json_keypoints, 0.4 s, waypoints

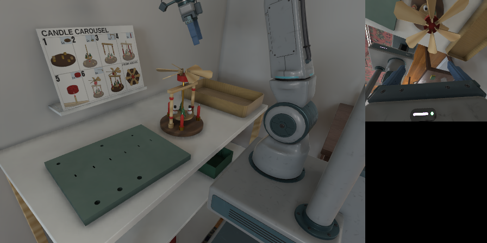R 459 -102 403, -32 -21 -92, 49 -87 3, 110. Base. Camera -23 599 504, 53 -70 -48, -78 -62 4
{"arm": {"points": [497.7, -76.7, 513.3, 427.3, -44.7, 400.9, 490.5, -158.3, 404.2]}, "base": [0.0, 0.0, 0.000]}

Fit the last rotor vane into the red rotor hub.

{"done": true}
